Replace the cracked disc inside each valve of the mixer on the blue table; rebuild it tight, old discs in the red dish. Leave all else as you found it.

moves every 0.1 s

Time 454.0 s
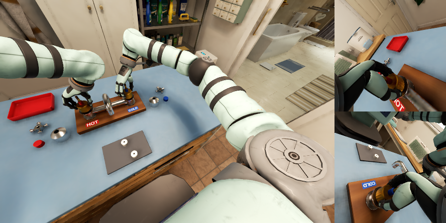C552 R465595345500600500449500414038t514515605i521565606m506566606e538554331 L426595322500600500597500524038t513486605i521436605m506435606e425518265

R501498499500509499500t500498500i500502500m500502500 L501498499500509500500t500502500i500498500m500498500
R501498498500525500500t500497500i500502500m500502500e521507503 L501498499500524500500t500503500i500498500m500498500
R501499498499539500500t499494499i499505499m500505499 L501499498500538500500t500505500i499495500m500495500
R500499498500547500500i499505499 L500499498500547500500t500504500
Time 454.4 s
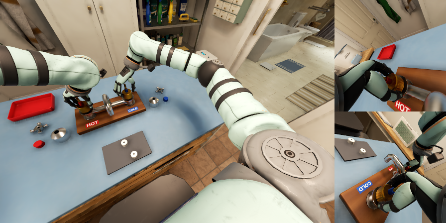C552 R465595345501600500417501444046t514511605i520569605m506570606e547556333 L426595322500600499598500481045t513490605i520432605m506431606e418518260

R500499498500551500500t499497500i499503500m500502500 L499499498500550499500m500498500
R499498498500553501500i500499500m500499500 L499499498501552499500i500499500
R499498498500553501500 L499499499501552499500
R500499498500552501500 L499499499500552500500e464517468
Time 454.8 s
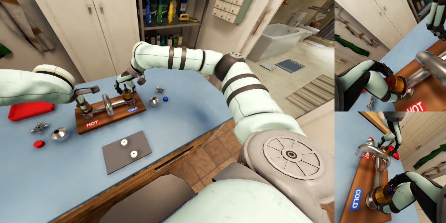C552 R465595345502600500402501520048t513509605i520570605m506570605e560549333 L426595322500600499555500417048t513491605i520430605m506430606e399523248

R500499498500551501500 L499499498500552500500
R500498499500551501500 L500499498500551499500
R499498500500550501500 L499499499500549499500
R499498500500549500500 L499499500500548499500e487525489
